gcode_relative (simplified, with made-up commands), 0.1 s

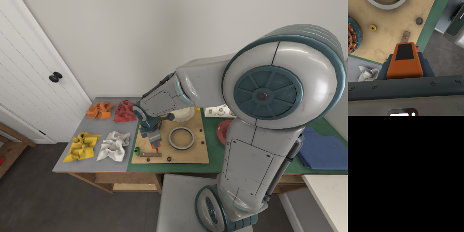R 284 281 179, 0 0 -100, -86 -51 0, 42. Base. Camera 0 158 716, 64 7 -77, 10 -99 0

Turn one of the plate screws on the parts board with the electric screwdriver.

G91 G1 X0.0 Y0.5 Z0.5 A0.0 B0.0 C0.0 S31.8
